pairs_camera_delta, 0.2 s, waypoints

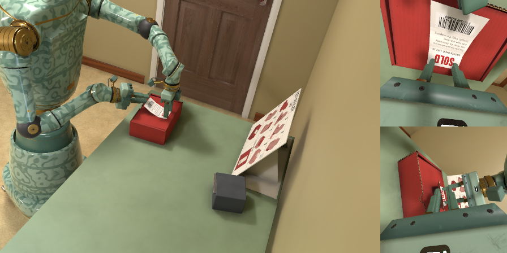R -193 -120 1715, 88 8 47, 38 -69 -61, 16. L -96 -64 1718, -13 80 59, 27 -54 79, 42. Base. Camera 1830, 15 -79 -59

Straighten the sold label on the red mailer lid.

R: position x=-17 y=-6 z=-4 rotation rx=+0.0 ry=+0.1 rz=-0.1 | L: position x=+0 y=+1 z=+1 rotation rx=+0.0 ry=+0.0 rz=-0.1 | base forward=+0 left=+0 turn_left=+0.0
